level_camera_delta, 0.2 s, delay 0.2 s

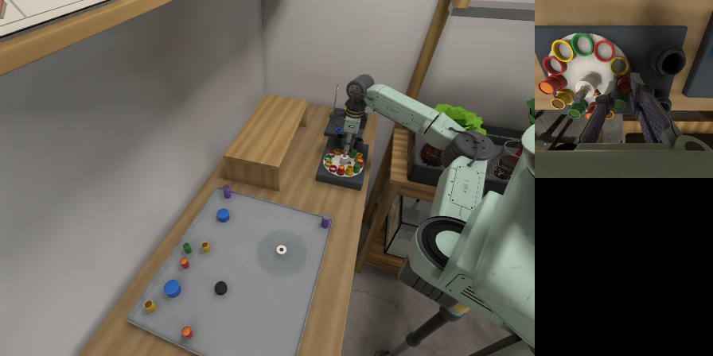R 290 683 842, 0 100 0, 34 0 94, 20. Base. Camera 762, -2 71 70, 100 3 0

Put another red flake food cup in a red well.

R500501500500500500515
